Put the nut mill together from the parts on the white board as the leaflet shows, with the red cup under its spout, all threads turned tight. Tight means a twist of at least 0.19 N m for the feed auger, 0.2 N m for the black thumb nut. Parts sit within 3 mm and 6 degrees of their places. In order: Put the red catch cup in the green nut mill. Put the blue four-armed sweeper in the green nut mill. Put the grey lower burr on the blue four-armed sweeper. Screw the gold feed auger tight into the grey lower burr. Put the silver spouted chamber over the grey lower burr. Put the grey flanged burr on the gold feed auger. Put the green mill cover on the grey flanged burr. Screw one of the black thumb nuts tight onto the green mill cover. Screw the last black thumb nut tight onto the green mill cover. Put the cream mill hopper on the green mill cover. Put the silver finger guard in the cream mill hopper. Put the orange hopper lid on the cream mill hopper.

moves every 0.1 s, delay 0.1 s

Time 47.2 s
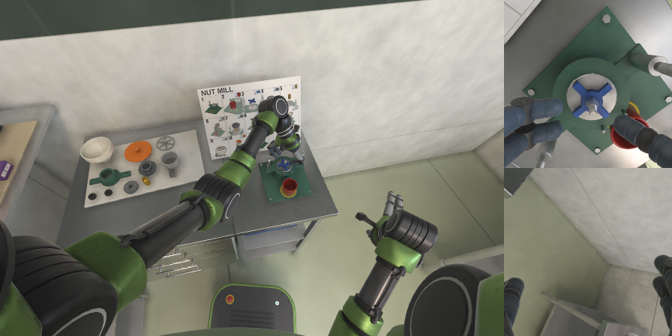C557 R603670316541562566533422553126t500425646i512574647m488574647e543656221 L531681376501600499581499442045t500532630i512470630m488470630e477629310

Lt500519514i500482514m500481514
Lt500534516i500467516m500466516
Lt500534510i500463510m500463510
Lt500522504i500475503
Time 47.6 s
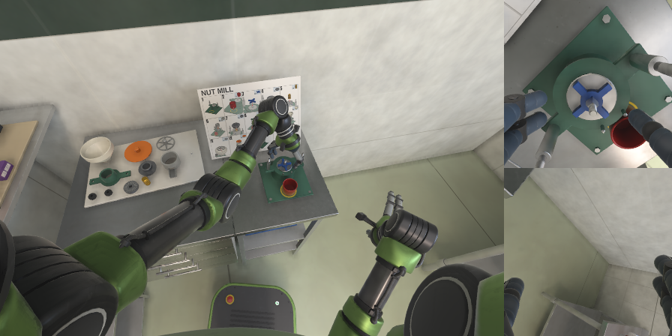C557 R603670316541562566533422553126t500425646i512574647m488574647e543656221 L531681376501600499581499442095t500556645i512445646m488444646e477629310

hold
Lt500506499i500497499
Li500499500m500499500
Li500499500
R499495499e501497501 L499495499e500495501
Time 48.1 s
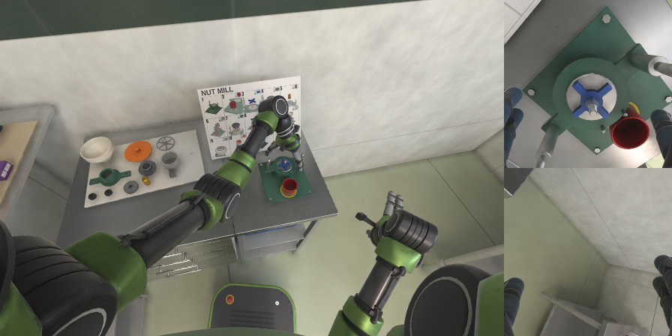C557 R603670316541562566533422553126t500425646i512574647m488574647e543656221 L531681376501600499581499442126t500574646i512426646m488426647e477629310

R499488499e501489501 L499488499e500488501
R499479499e501481502 L499479499e500480501
R499471499e502477503 L499471498e501475501
R499469499e503476503 L499469498e501473501
